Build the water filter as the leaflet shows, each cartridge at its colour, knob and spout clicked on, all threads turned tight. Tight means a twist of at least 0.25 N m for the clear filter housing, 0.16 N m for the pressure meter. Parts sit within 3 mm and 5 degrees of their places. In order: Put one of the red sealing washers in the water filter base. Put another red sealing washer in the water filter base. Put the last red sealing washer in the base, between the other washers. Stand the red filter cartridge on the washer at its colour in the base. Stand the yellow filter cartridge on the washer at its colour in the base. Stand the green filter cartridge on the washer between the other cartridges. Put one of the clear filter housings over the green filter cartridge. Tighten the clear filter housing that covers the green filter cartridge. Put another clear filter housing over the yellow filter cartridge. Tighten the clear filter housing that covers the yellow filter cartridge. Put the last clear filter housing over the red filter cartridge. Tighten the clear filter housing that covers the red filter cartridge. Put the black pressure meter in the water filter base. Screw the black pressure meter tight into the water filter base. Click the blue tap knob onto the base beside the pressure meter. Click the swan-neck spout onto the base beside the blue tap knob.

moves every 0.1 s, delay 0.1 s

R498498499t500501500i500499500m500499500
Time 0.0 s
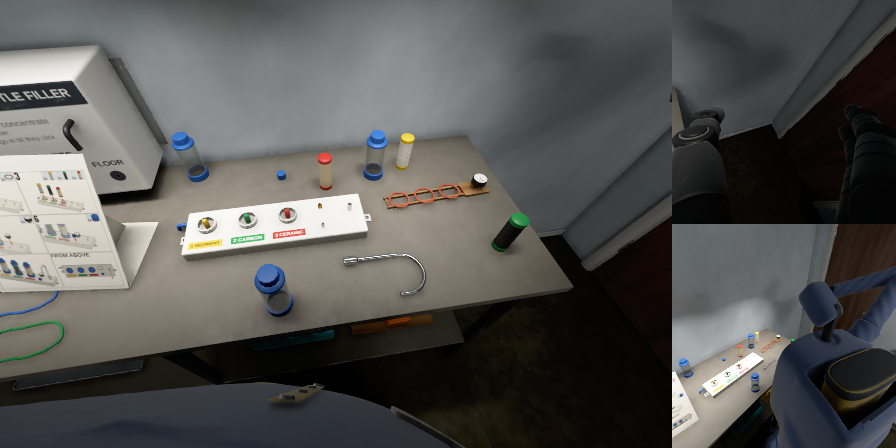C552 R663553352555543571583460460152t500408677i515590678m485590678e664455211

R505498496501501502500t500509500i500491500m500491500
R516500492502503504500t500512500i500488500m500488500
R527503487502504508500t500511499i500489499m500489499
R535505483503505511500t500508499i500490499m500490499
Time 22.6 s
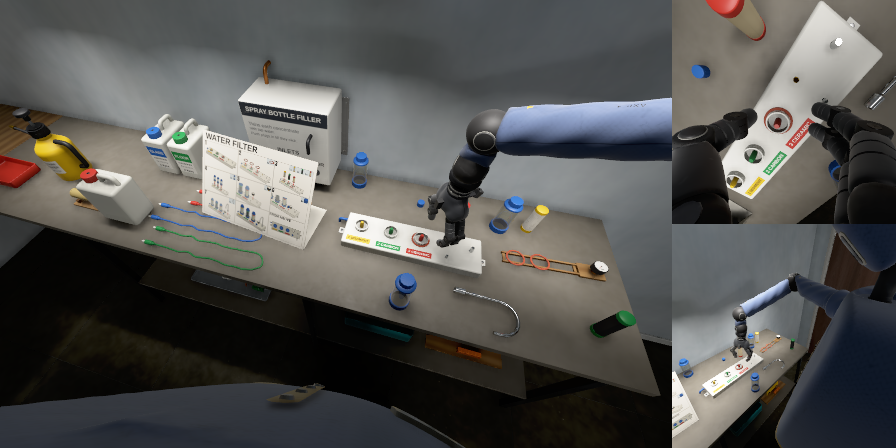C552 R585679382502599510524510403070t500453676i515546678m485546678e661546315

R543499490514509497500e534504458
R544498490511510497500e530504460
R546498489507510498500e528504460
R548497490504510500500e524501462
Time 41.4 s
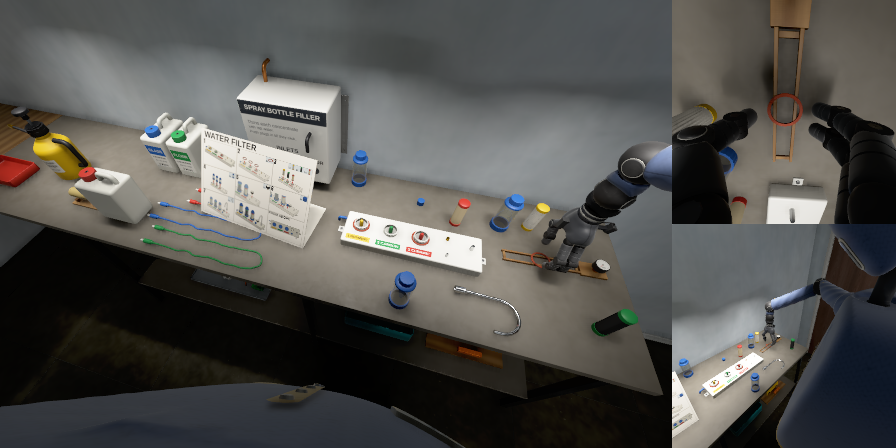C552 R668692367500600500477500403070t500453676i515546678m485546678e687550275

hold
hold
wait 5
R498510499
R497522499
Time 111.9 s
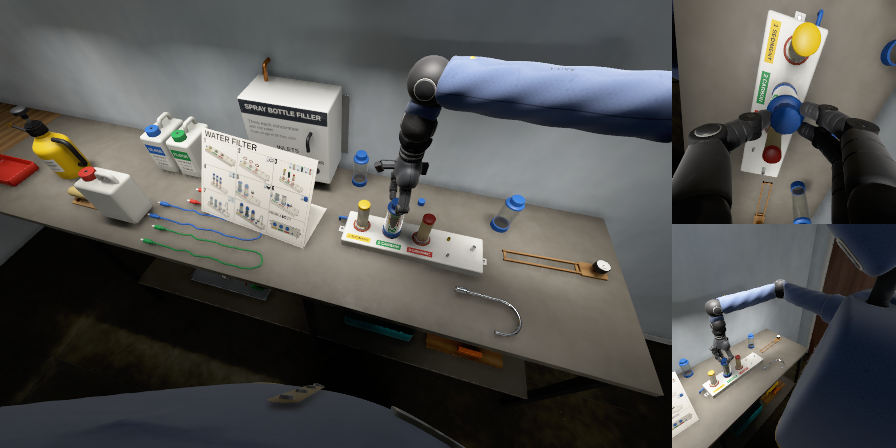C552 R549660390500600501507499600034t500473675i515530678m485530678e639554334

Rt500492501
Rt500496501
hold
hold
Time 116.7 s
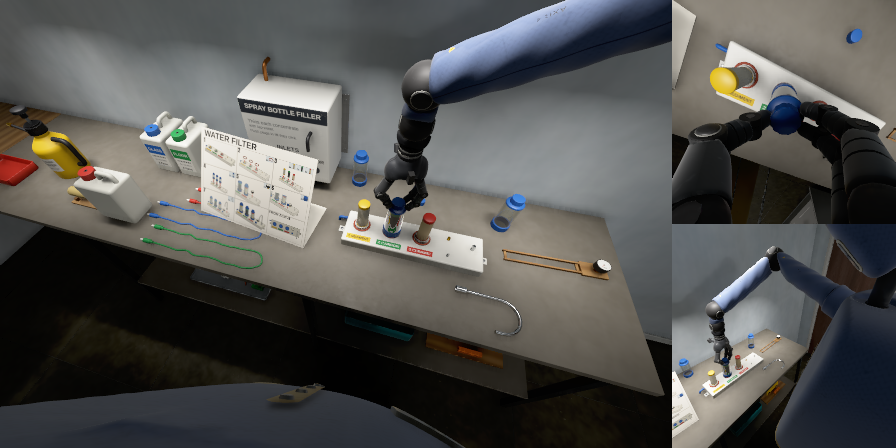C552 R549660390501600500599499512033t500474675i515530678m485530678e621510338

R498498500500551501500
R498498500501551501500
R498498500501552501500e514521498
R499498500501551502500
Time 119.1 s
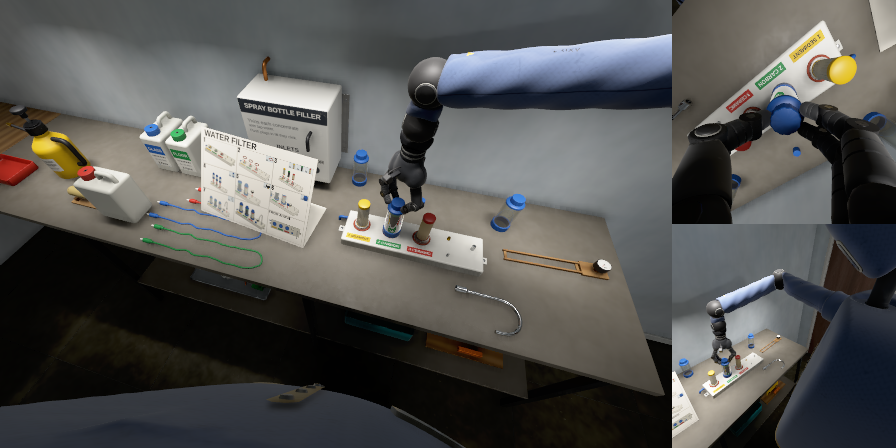C552 R550660390499600501449499586033t500474675i515530678m485530678e636538335

R499498498499524499500e497501502
R499498498499514499500
R499498498499505499500
hold
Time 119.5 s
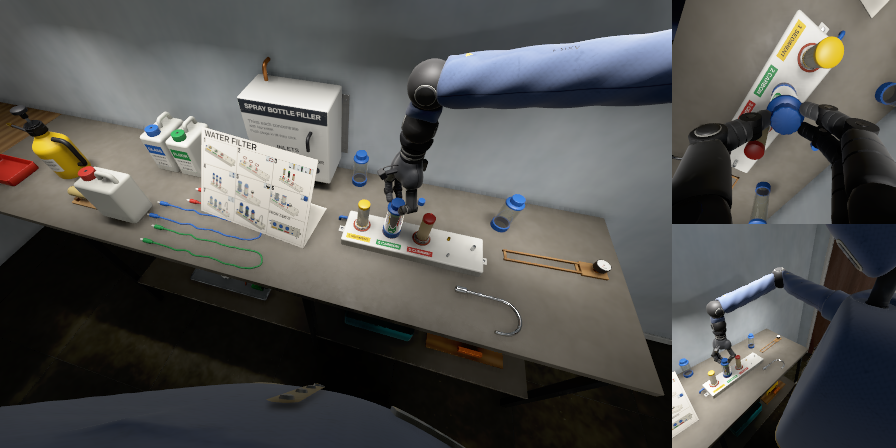C552 R550661390499600501472499596033t500474675i515530678m485530678e636536335

hold
R498498498498520499500
R498498498498536499500
R499499498499527499500
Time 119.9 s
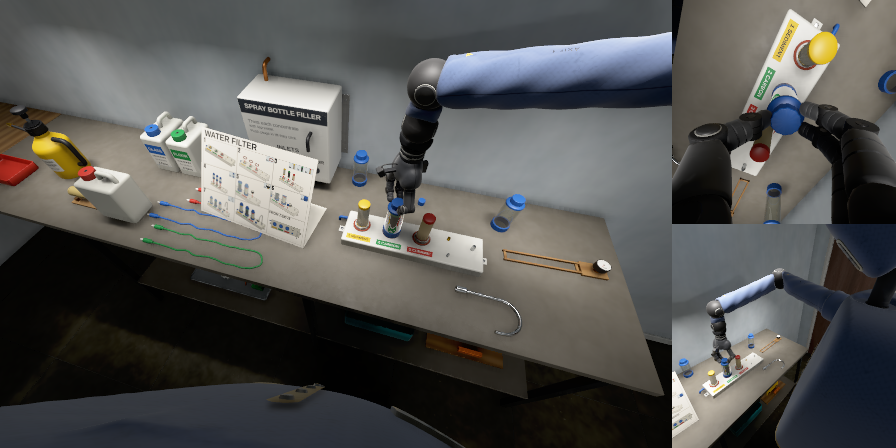C552 R549660390499600501490499600033t500474675i515530678m485530678e636537335

Rt500524490i500479493m500475491
R499500499t500525490i500483495m500479493
hold
Rt500519493i500487497m500485496
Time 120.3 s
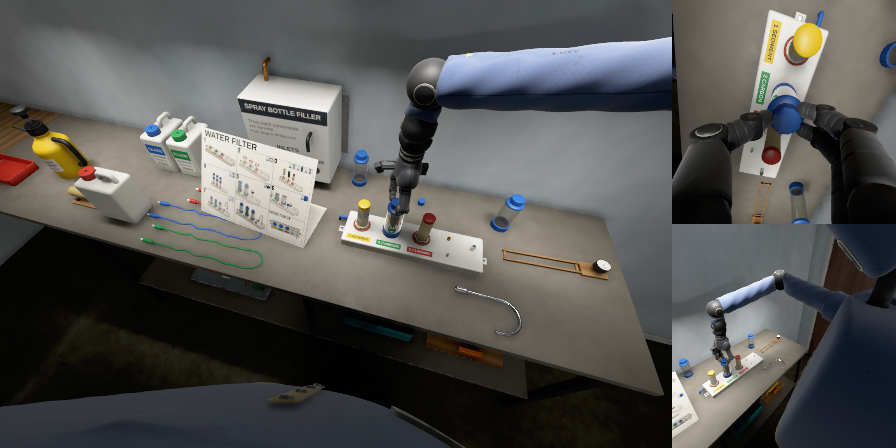C552 R549660390500600502506498600028t500475675i515525676m485527677e636539335

Rt500506498i500495499m500495499
Rt500499500i500501500m500501500
Rt500498500i500502500m500502500
Rt500497500i500503500m500503500
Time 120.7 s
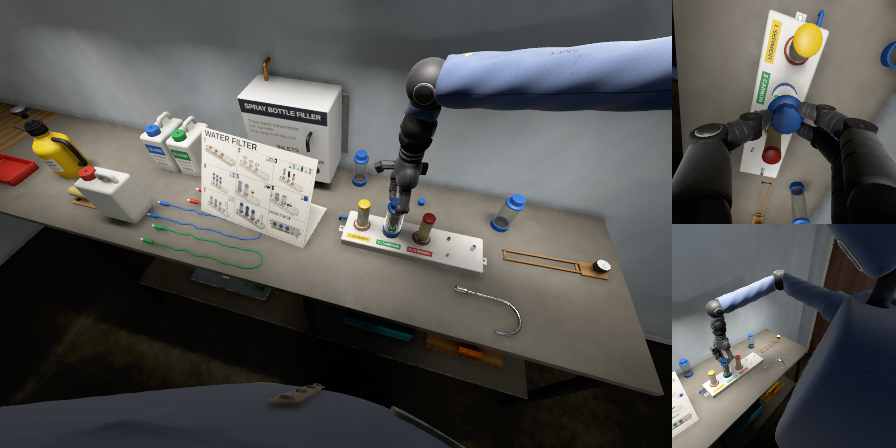C552 R549660390500600501506499600031t500473675i515526676m485528677e636539335

R499500499499501500500
Rm500502500
Ri500501500m500502500
hold
Rm500499500
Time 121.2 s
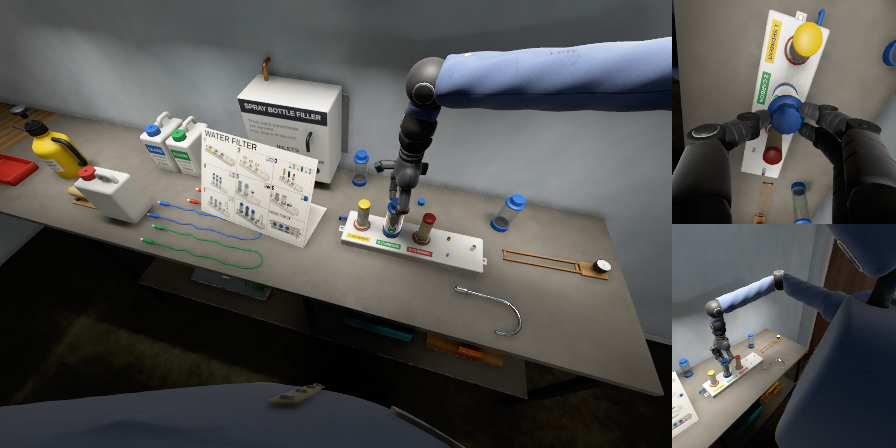C552 R549660390500600500507500600036t500471675i515529676m485531677e636539336

R499499499500497500500m500499500e497496501
R500499499500480500500
R500499499500461499500
R499499500500453500500e495490502
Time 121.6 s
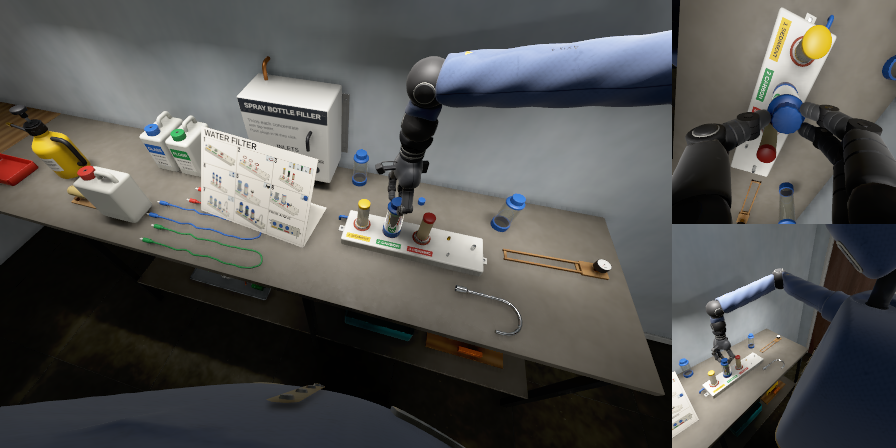C552 R550660390500600500486500599036t500471675i515530676m485530677e636537335

R499499500500452500500
R500499500500453500500i500499500e493487502
R500499500500453499500t500499500
R499499500500452500500
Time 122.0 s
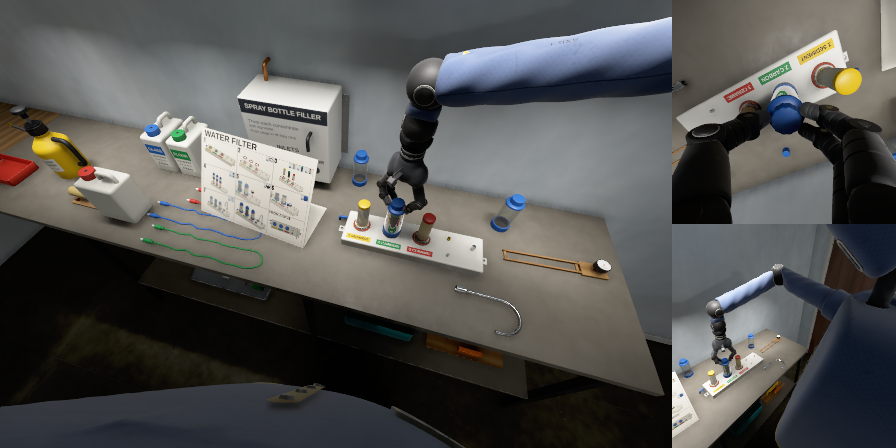C552 R550660390500600500430500571036t500471675i515529676m485530677e634531336

R499499501500452500500t500499500i500500501m500501501e492485502
R499499501500452499500t500502501i500498502m500496501
R499498500500452499500i500492502m500491501
R499499500500456500500t500503501i500502500m500496500e491487502
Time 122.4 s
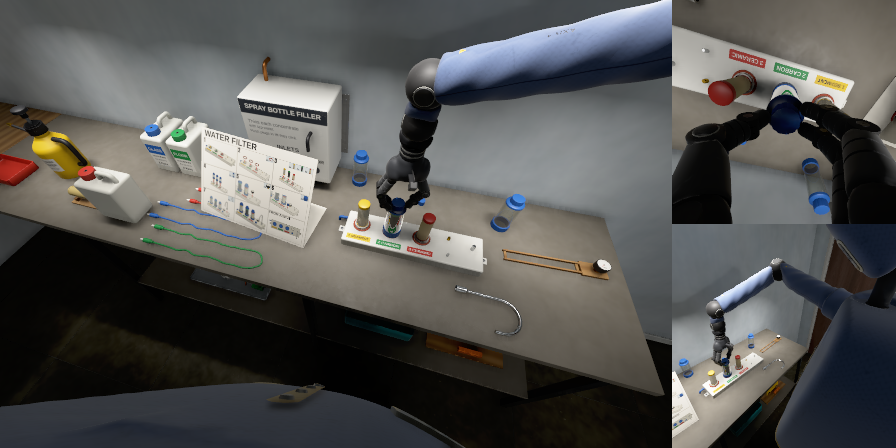C552 R550660391500600500400500506037t500470675i515530677m485530678e630524337

R499499499500473500500t500503499i500496498
R500498499500491499500t500514495i500488496m500489496
Rt500524490i500480494m500480493
R500499499500503500500t500527489i500477493m500477492
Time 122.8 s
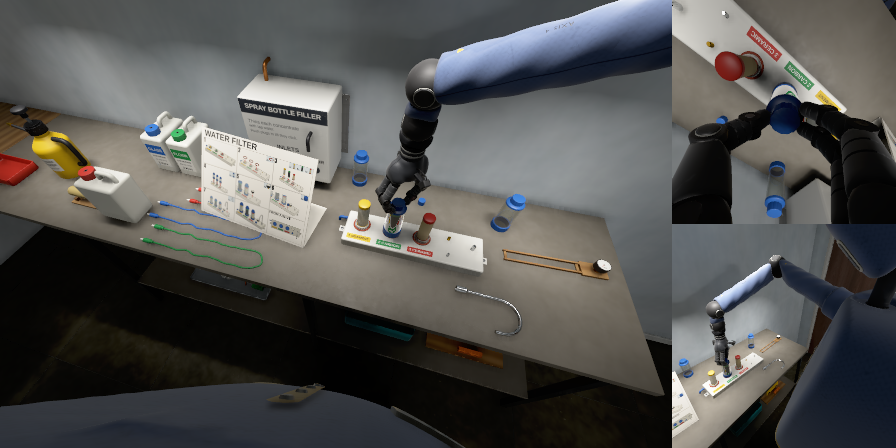C552 R550660391500600500407500464034t500473676i515529678m485529679e628519337

R500499499500520500500
R500499498500538499500
R500499498500540499500i500477492
R499499498500534499500e502512501
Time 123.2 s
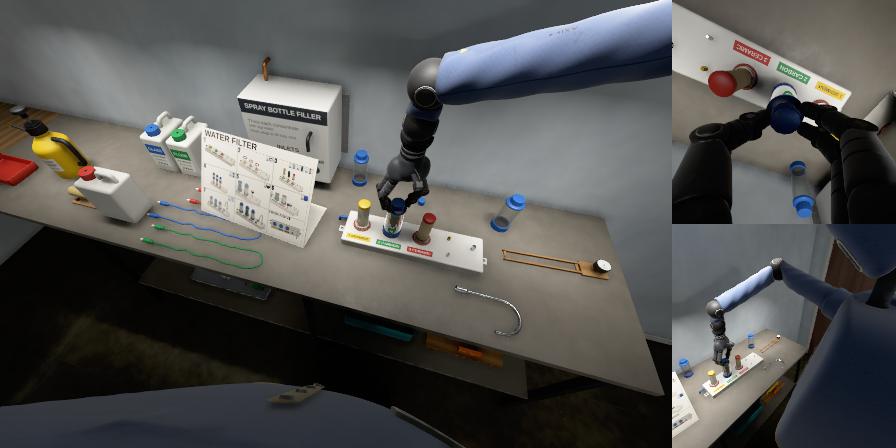C552 R550660390499600499400499498033t500474676i515529678m485530679e630523336

R499499501501531498500
R499499500501530498500
R499500499500529498500i500483495m500476491
R499501499500528498500e500510502
